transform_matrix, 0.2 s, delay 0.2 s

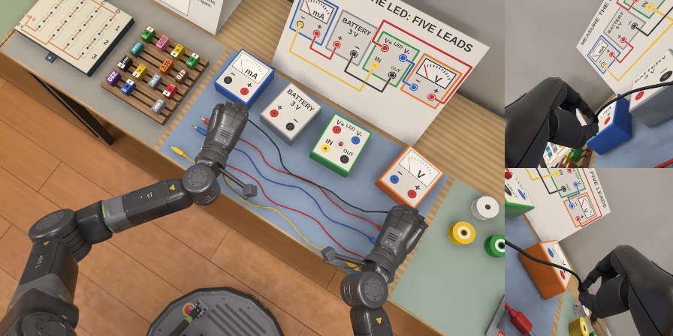R 624 -95 895, 65 -26 -71, 75 39 54, 0, tips 14 35 124, 16 56 125, 6 44 63, -10 42 57, -22 41 52. L 562 355 896, 57 41 -72, -75 -9 -65, 0, tips 14 -37 124, 16 -57 125, 7 -45 63, -10 -42 57, -22 -41 51. Base. Camera 287 53 1873, 19 18 -96, 66 -75 -1
right matrix: -0.134 0.745 0.653 0.624 0.886 0.385 -0.257 -0.095 -0.443 0.545 -0.712 0.895; gripper: 0.000; thumb: 0.014 0.035 0.124; index: 0.016 0.056 0.125; middle: 0.006 0.044 0.063; ring: -0.010 0.042 0.057; little: -0.022 0.041 0.052
left matrix: 0.331 -0.755 0.567 0.562 -0.909 -0.093 0.406 0.355 -0.254 -0.650 -0.717 0.896; gripper: 0.000; thumb: 0.014 -0.037 0.124; index: 0.016 -0.057 0.125; middle: 0.007 -0.045 0.063; ring: -0.010 -0.042 0.057; little: -0.022 -0.041 0.051
base: 0.000 0.000 0.000

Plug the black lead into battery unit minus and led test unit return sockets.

right matrix: -0.180 0.690 0.701 0.628 0.971 0.238 0.015 -0.058 -0.157 0.684 -0.713 0.900; thumb: 0.021 0.066 0.109; index: 0.022 0.028 0.110; middle: 0.006 0.045 0.062; ring: -0.010 0.043 0.056; little: -0.021 0.041 0.051
left matrix: 0.332 -0.666 0.668 0.571 -0.942 -0.268 0.202 0.337 0.045 -0.697 -0.716 0.904; thumb: 0.022 -0.068 0.108; index: 0.022 -0.027 0.109; ring: -0.011 -0.042 0.057; little: -0.021 -0.041 0.051
